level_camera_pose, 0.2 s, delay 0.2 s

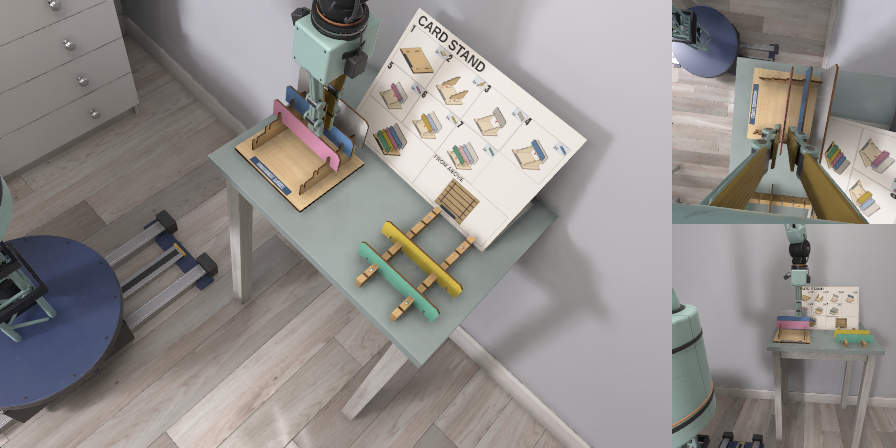R 84 796 695, 0 100 0, 71 0 70, 14. Base. Camera 947, 12 86 50, 99 -14 0
R521699424500600500571500570014 B500500500

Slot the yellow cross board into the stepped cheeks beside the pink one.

R540701404500600500571500570014
